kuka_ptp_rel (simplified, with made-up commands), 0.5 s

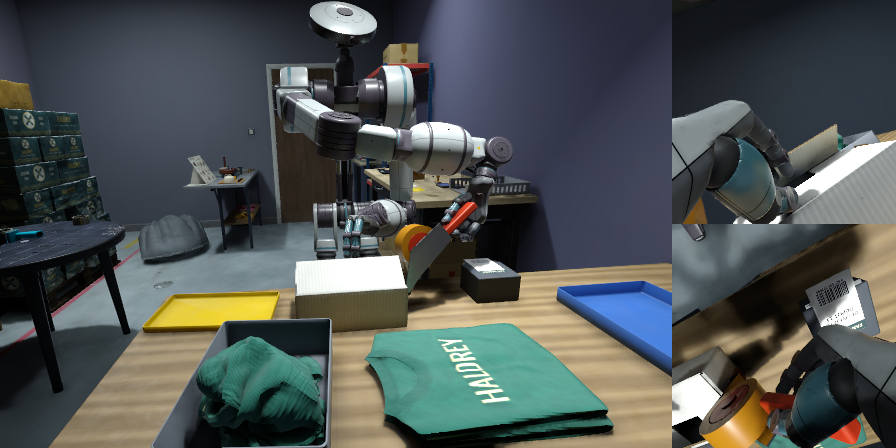R joints 83 -13 -98 79 52 -111 -27, 558 215 208, 52 -81 -28, -2 32 -95, 17, tips 25 41 153, 29 81 154, 6 76 153. L joints -5 7 -27 120 -26 -19 26, 540 -52 133, 73 -27 -63, -59 20 -78, 13, tips 22 -42 153, 30 -75 154, 6 -75 155. Torso joints 562. Base. Camera 1473 -172 473, -96 8 -26, 9 100 -3

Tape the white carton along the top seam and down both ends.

R: PTP_REL {A1 1.02, A2 13.44, A3 7.68, A4 17.27, A5 0.43, A6 10.17, A7 7.16}
R: GRIP(1.6)
L: PTP_REL {A1 0.03, A2 0.13, A3 0.07, A4 0.12, A5 0.12, A6 0.02, A7 0.06}
L: GRIP(31.4)
